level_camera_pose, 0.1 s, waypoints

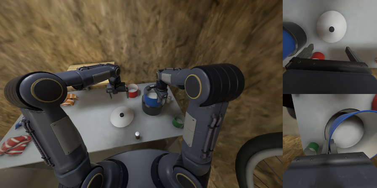R 126 548 428, 0 100 -1, -34 1 94, 5. L -159 521 437, 0 100 0, -100 0 -9, 110. Base. Head -5 48. Camera 734, 0 75 67, 100 0 0
R532637357500600499466501594005 L460630359500600500400500491110 B500500500 E500500

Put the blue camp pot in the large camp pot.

R532638357500600500466501594000
